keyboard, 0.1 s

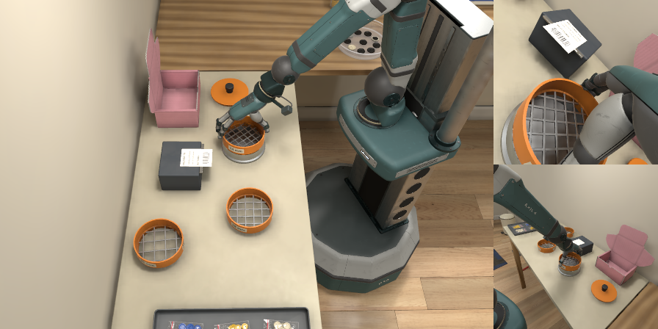R 1 1042 890, 0 100 -4, -99 -1 -14, 96, tips 16 -21 117, 21 113 120, 4 111 122. Base. Camera 1904, 1 80 60, 100 -1 0

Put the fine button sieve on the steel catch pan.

> f1
